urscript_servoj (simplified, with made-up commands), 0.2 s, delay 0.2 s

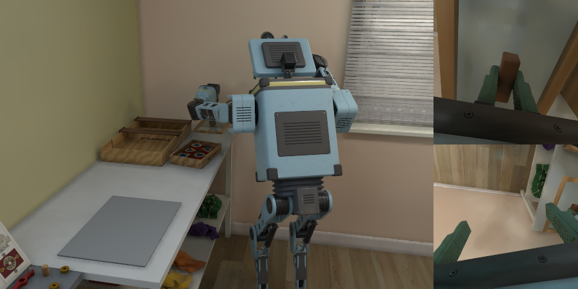R joints 145 3 -71 73 -67 115 -100, 432 20 411, 0 0 -100, 0 100 0, 110. L joints 105 34 -67 67 74 -100 9, 632 286 95, 0 1 -100, 37 93 1, 21. Torso joints 400. Base. Camera -1763 659 841, 93 -15 -35, -16 -99 1
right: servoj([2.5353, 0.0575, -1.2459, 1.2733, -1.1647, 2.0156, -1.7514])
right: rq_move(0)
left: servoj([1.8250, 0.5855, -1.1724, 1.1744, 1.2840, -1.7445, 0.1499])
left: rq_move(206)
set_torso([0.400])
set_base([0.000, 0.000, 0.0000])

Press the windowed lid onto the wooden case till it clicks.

right: servoj([2.5388, 0.0567, -1.2446, 1.2715, -1.1640, 2.0177, -1.7513])
left: servoj([1.7413, 0.8920, -1.1401, 1.6295, 1.3934, -1.7666, 0.2534])
left: rq_move(254)
set_torso([0.399])
set_base([0.000, 0.000, 0.0001])
